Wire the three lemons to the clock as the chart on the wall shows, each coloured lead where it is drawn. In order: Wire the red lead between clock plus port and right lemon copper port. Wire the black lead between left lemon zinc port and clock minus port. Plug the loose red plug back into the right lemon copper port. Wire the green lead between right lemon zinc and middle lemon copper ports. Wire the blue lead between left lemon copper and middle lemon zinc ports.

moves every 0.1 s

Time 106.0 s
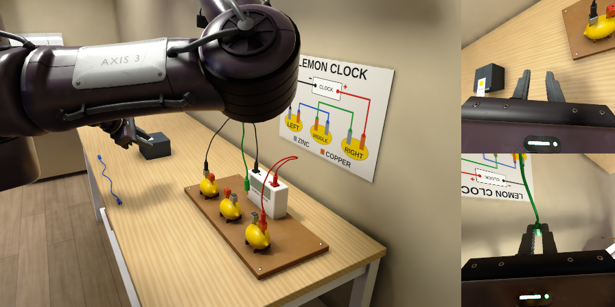C523 R505497454533540585407500536011e503509337 L435595503552563557526552419026e316562476

hold
hold
hold
hold
hold
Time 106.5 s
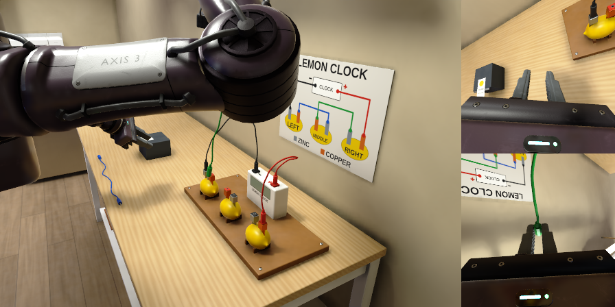C523 R505497454533540585407500536011e503509337 L435595503552563557526552419026e316562476

hold
hold
hold
hold
hold
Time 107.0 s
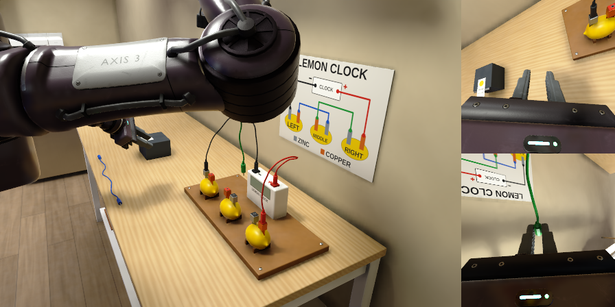C523 R505497454533540585407500536011e503509337 L435595503552563557526552419026e316562476

hold
hold
hold
L501499497500501500530
L509499489498504498500
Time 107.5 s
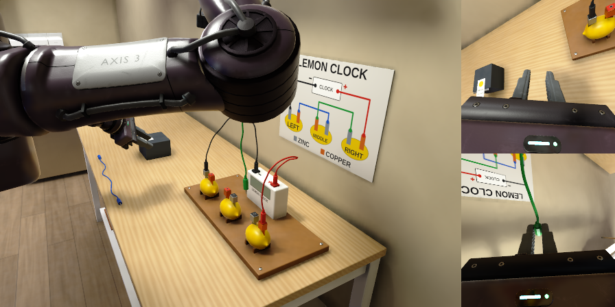C523 R505497454533540585407500536011e503509337 L435595502553564556525551418026e316563476

L520499479495507495500
L530499469493511494500
L539499461491514494500
L546500454487517494500e541535481
L550501448484520494500e550531484
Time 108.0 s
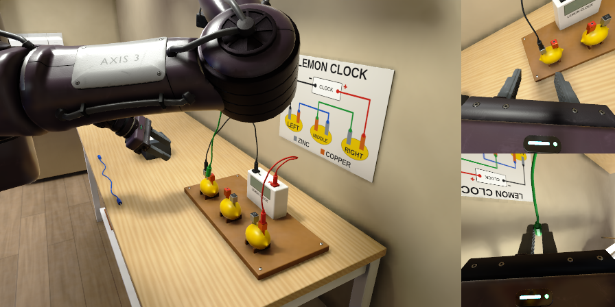C523 R505497454533540585407500536011e503509338 L456595482571565528507533406056e328577468

L550501445483522496500e557524490
L548500445482522498500
L541499450484519500500
L534498456487515501500
L527499465491511502500
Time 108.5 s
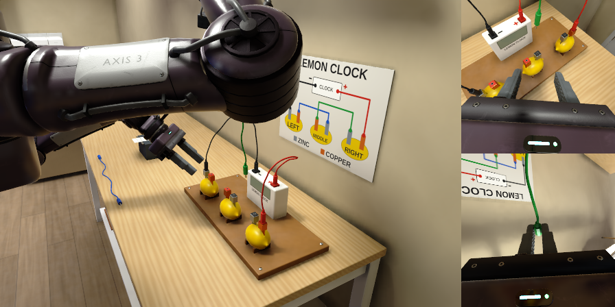C523 R506497454533540585407500536011e503509337 L479595455574565484475505403056e358584464

L521499475494508502500
L515500485496505501500
L510501491
L504501496499501500500
hold
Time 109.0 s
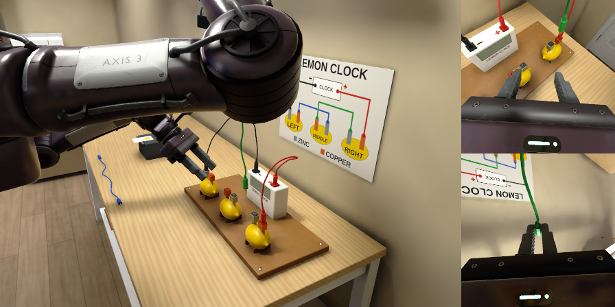C523 R505497453533540585407500536011e503509337 L486596449571566476468500405056e368583463

hold
hold
hold
L498499501
hold
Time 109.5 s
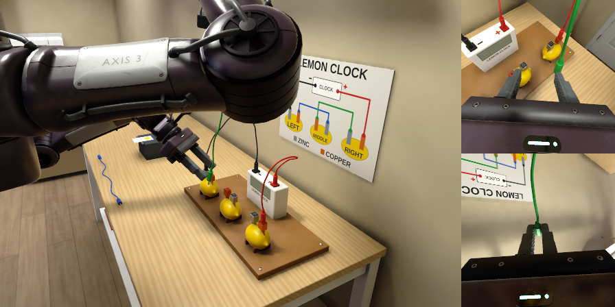C523 R505497453533540585407500536011e503509337 L486595449571566476468500405056e368583463

hold
hold
hold
hold
hold
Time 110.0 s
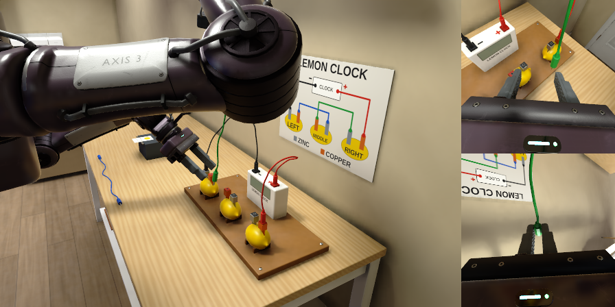C523 R505497454533540585407500536011e503509337 L486595449571566476468500405056e368583463

hold
hold
hold
hold
hold
